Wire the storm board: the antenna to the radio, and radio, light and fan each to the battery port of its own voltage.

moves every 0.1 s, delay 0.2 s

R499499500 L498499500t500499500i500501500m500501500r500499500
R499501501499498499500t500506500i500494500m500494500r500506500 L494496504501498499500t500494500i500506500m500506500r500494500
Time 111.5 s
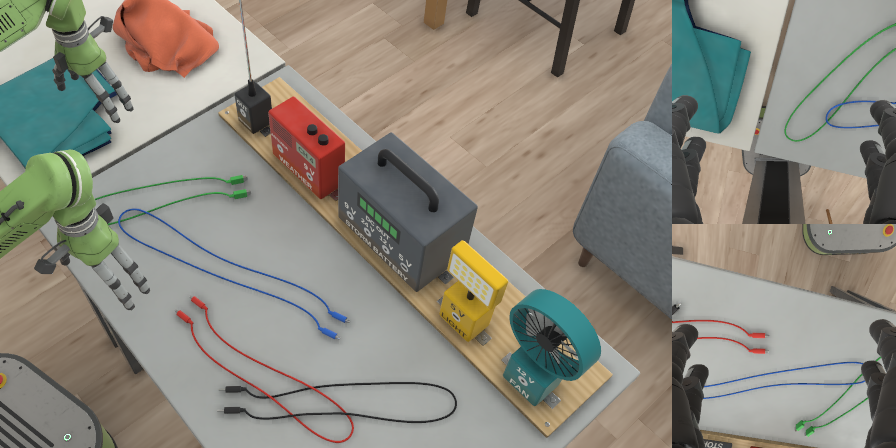C555 R402773421500600500418500557126t518426647i518574647m482574647r482426647e336737390 L379773523500600500582500443126t518574647i518426647m482426647r482574647e314722482

R499504503497494498500t500512500i500489500m500489500r500511500 L488490510503494498500t500488500i500512500m500512500r500488500
R501506504495490497500t500511500i500489500m500489500r500511500e501497500 L481485516506490498500t500489500i500511500m500511500r500489500e494505501
R504506502492487496500t500509499i500490499m500490499r500510499e502495500 L476481521508486497500t500491500i500511500m500511500r500489500e487511500
R507505500491485495500t500506500i500489500m500489500r500511500 L474479523509485496500t500494500i500511500m500511500r500489500e486511500
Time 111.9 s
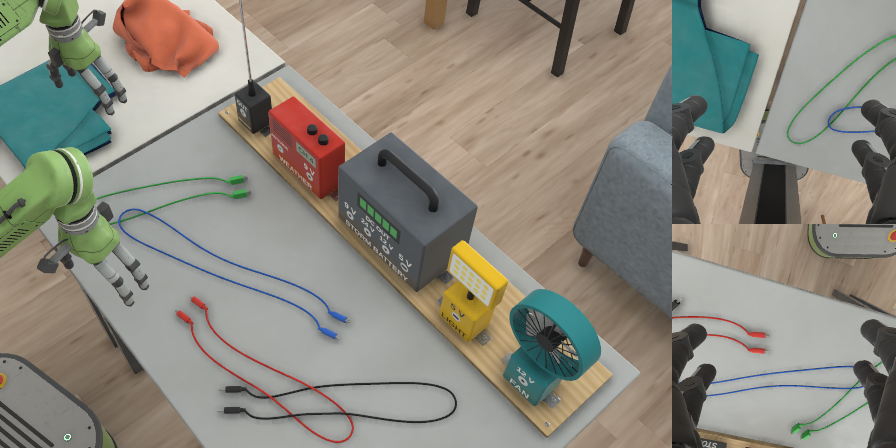C555 R402775422502600496413504549110t518437647i518563647m482563647r482437647e336737390 L375770527502600505587501450109t518563647i518437647m482437647r482563647e311724482

R508505500491485494500t500505500i500489500m500489500r500511500 L474480522509484497500t500495500i500511500m500511500r500489500e487509501
R510503501491486494500t500505500i500488500m500488500r500512500 L475479522508484497500t500495500i500511500m500511500r500489500e489505502
R511503502491485494500t500507500i500489500m500489500r500511500 L477481521508486497500t500493500i500511500m500511500r500489500e491504502
R512502503491485494500t500508500i500489500m500489500r500511500 L481484518507489498500t500492500i500511500m500511500r500489500e493501502
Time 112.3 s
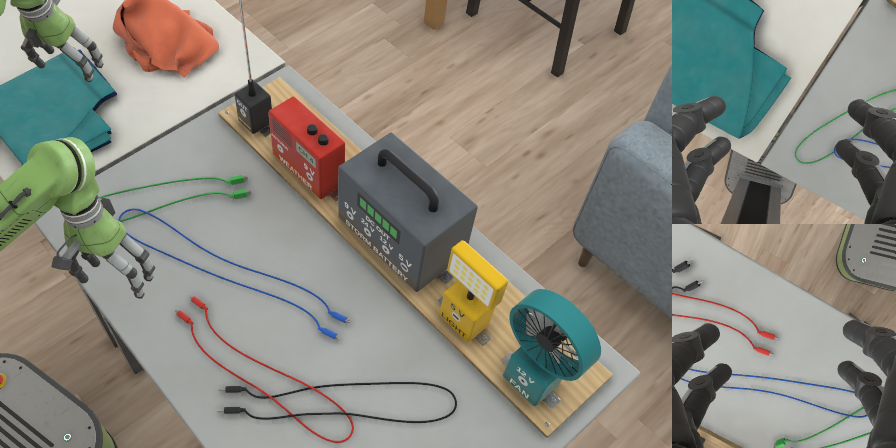C555 R407777422512598483405517528089t518445647i518550647m482550647r482450647e338737390 L364761538505598518596500473089t518555647i518450647m482450647r482550647e304728483

R512501504491485494500t500508500i500488500m500488500r500512500 L485489513504493499500t500492500i500511500m500511500r500489500
R512500505491486494500t500509500i500488500m500488500r500512500 L490492508502497500500t500491500i500512500m500512500r500488500
R513500506491486494500t500509500i500488500m500488500r500512500 Lt500491500i500512500m500512500r500488500
R514499508491485493500t500509500i500488500m500488500r500512500 Lt500491500i500512500m500512500r500488500
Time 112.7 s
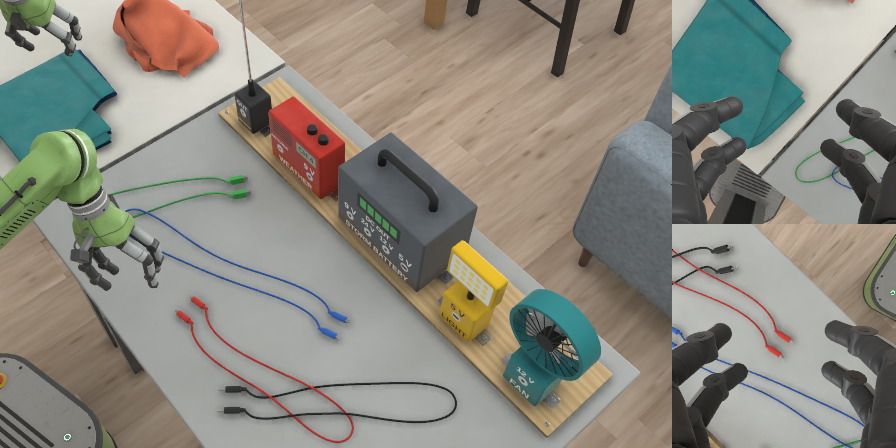C555 R413778424525593474404527503064t518455647i518536647m482536647r482464647e340737391 L357755544505597526599500484065t518545647i518464647m482464647r482536647e302729484

R514498509491485493500t500511500i500487500m500487500r500513500 L500500499500500500500t500489500i500513500m500513500r500487500
R514497512491485494500t500512500i500487500m500487500r500513500 Lt500488500i500507500m500507500r500493500
R514497513491485494500t500512500i500494500m500494500r500506500 Lt500487500i500506500m500506500r500494500
R514496514492486493500t500512500i500495500m500495500r500505500 Lt500487500i500504500m500504500r500496500
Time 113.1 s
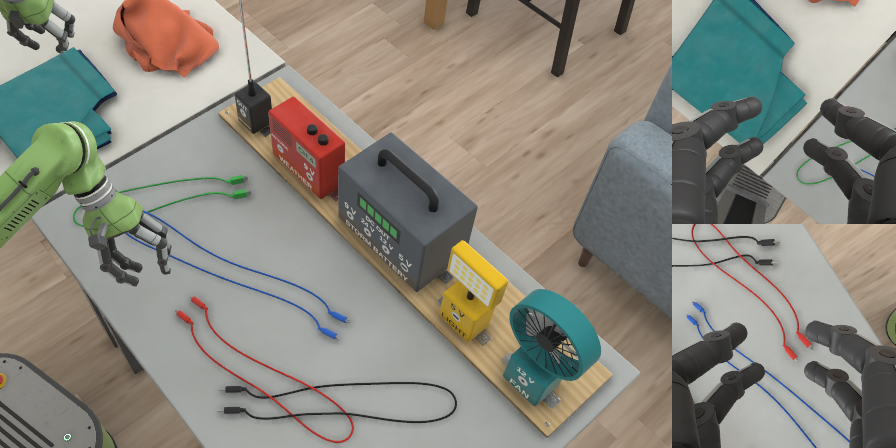C555 R420777428540586469409534477036t518469647i518521647m482521647r482479647e342738393 L358755544504597526599500484037t518531647i518478647m482478647r482522647e302729484

R514495515492486493500t500509500i500498500m500498500r500502500 Lt500493498i500513496m500513496r500487496
R514494518491485493500t500512495i500479491m500479491r500521491 Lt500480491i500532485m500532485r500468485
R513495519491485494500t500502500i500499500m500499500r500501500 Lt500494498i500507498m500507498r500493498
R513494521491486493500t500506498i500492497m500492497r500508497 Lt500503502i500488504m500489504r500511504
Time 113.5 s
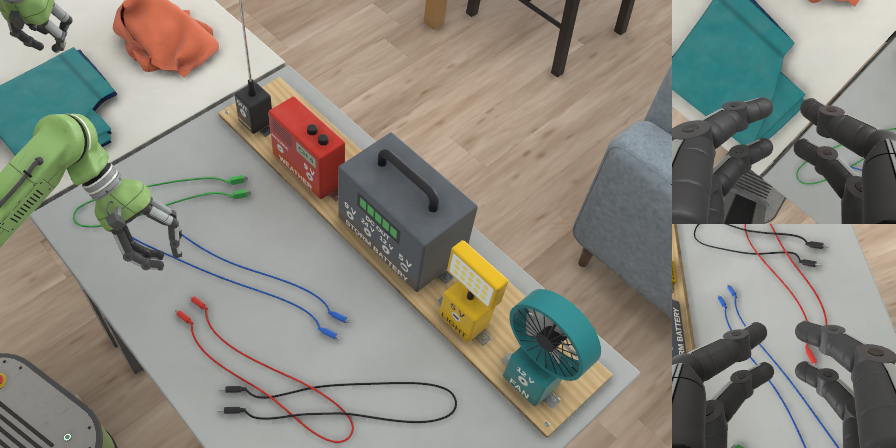C555 R427776435555577468420538453012t518483646i518512645m482512645r482488645e344739396 L358755544504597526599500484005t518515644i518494642m482493642r482507642e302729483

R513494522491486493500t500517493i500481489m500480489r500520489 Lt500507504m500488504r500512504
R512494523491485493500t500499501i500503501m500503501r500497501
R511493525492485493500t500494504i500513505m500510504r500490504
R510493527492485493500t500494503
